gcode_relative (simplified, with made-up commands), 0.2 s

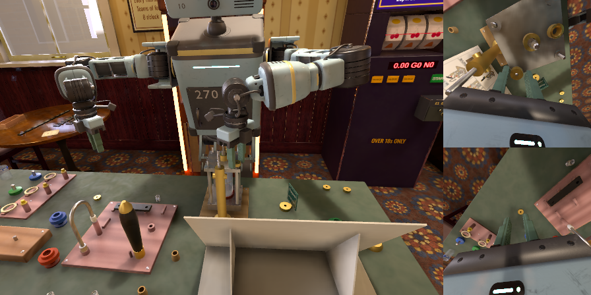R 346 -419 962, 0 0 -100, 53 85 0, 26. L 431 90 969, 0 0 -100, -81 59 0, 34. Base. Camera 1042 137 1346, -87 -13 -47, -12 99 -5

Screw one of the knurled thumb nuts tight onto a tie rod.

T2 G91 G1 X0.0 Y0.0 Z0.0 A0.0 B0.0 C0.1 S2.0
